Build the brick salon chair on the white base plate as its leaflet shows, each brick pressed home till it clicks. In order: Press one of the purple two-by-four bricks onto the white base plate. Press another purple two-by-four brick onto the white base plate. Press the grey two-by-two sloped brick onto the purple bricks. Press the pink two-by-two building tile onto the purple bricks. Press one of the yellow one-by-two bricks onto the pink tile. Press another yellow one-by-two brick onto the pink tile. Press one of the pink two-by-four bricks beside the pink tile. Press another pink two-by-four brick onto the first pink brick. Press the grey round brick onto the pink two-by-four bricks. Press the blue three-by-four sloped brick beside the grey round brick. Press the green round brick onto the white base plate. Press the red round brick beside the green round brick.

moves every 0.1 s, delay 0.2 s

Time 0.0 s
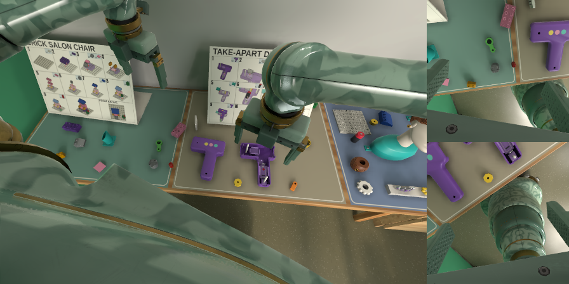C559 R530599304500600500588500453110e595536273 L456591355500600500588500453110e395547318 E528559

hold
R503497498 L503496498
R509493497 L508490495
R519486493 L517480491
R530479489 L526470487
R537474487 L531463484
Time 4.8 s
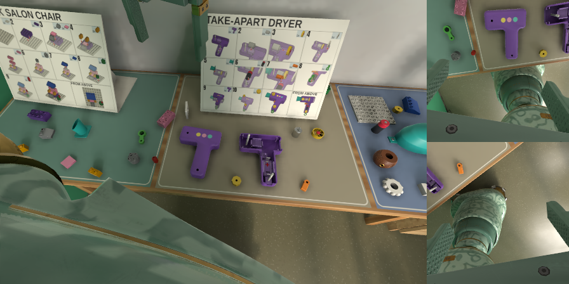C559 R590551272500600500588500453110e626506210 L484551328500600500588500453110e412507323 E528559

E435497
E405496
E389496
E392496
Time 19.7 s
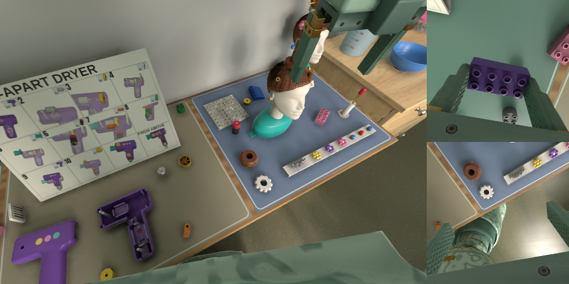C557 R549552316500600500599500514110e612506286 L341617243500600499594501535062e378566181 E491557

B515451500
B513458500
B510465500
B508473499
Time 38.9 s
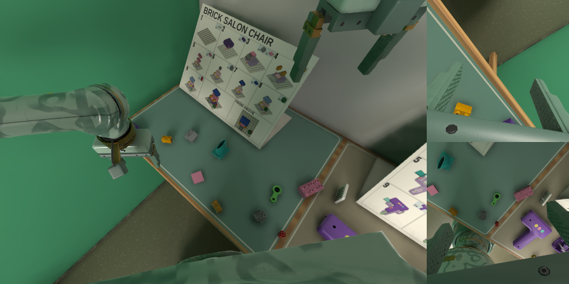C557 R549552316500600500599500514110e616506288 L453617308500600500400500501081e388547278 E491557

L484500534500518501500
L484499534501519501500
L483499534501519500500
L483499534501518500500
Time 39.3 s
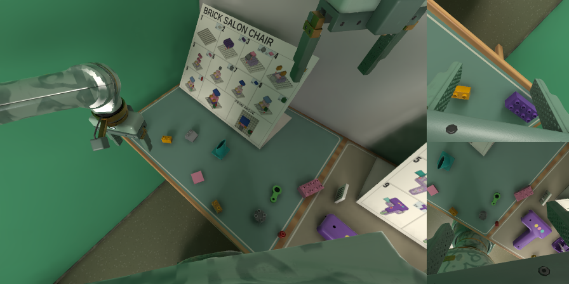C557 R549552316500600500599500514110e616506288 L446617323500600499404501527081e390549279 E491557

L484500534500518500500
L484502534500518500500
L486512530501516501500
L488523523501513501500
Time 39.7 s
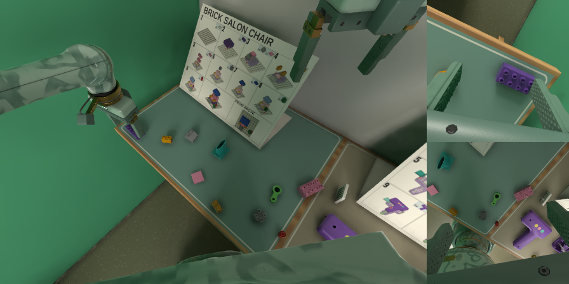C557 R549552316500600500599500514110e616506288 L439617338501600499415501552081e394551282 E491557

L493525513
L498519505501502500500
L501510500
hold
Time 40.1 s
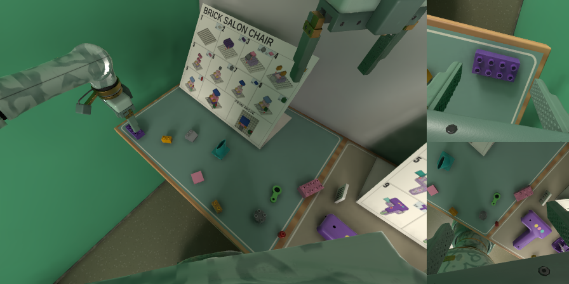C557 R549552316500600500599500514110e616506288 L434625348500600499425501567081e400556285 E491557

hold
hold
L502503500500501500500
L503508500500502501500
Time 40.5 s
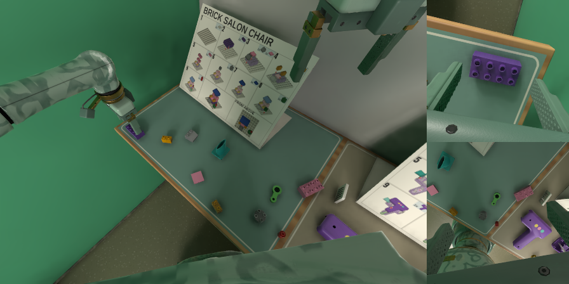C557 R549552316500600500599500514110e616506288 L434627348500600500426500567081e401558285 E491557

L503513500
L503515499501501500500
L501513499
L500509500
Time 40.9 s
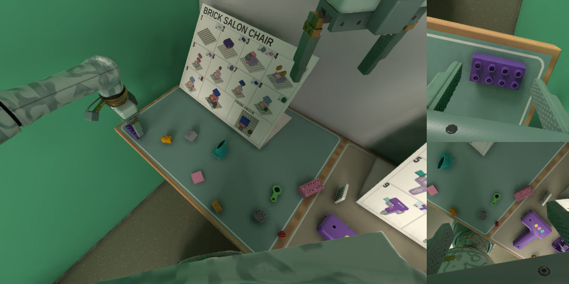C557 R549552316500600500599500514110e616506288 L435632348500600500427500568081e402559285 E491557

L500505500
hold
hold
L500499499500500500460
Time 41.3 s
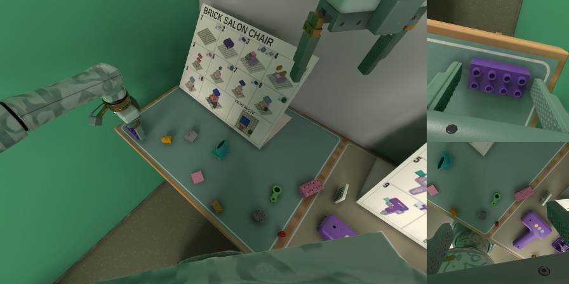C557 R549552316500600500599500514110e616506288 L435635348500600500427500568081e403562285 E491557

L500499499500500500460
L500500500500500500460
L500500500500500500490
L500498499500500500490
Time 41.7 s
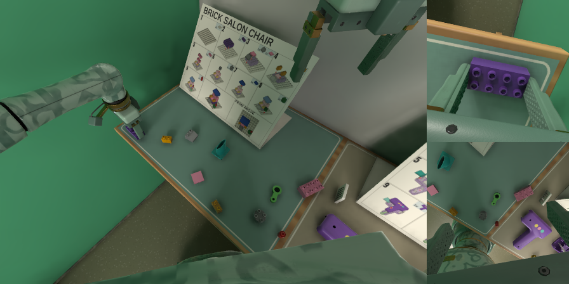C557 R549552316500600500599500514110e616506288 L435635348500600500427500568062e403562285 E491557

L500491499500500500490
L500481500
L500465499
L500452496500499500500e487472501
L499446490499494500500
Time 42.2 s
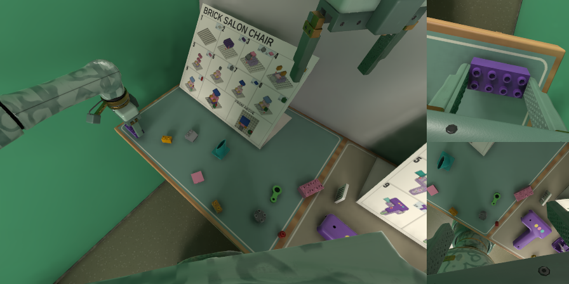C557 R549552316500600500599500514110e616506288 L436631348500600501427500568062e402560285 E491557

L497447482499490500500
L496448476499487500500
L495450472499485500500
L495450471499484499500
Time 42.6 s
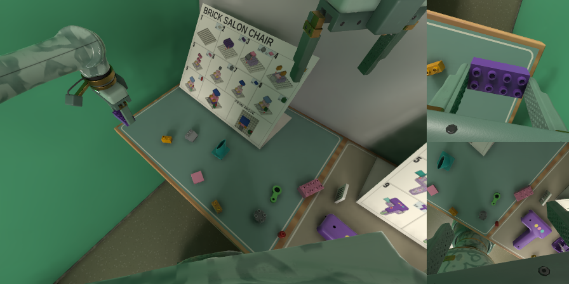C557 R549552316500600500599500514110e616506288 L435610344500600501422499563062e395548283 E491557

L496450471499485499500
L496449471499485500500
L496450471499484500500e487463481
L495450471499484499500
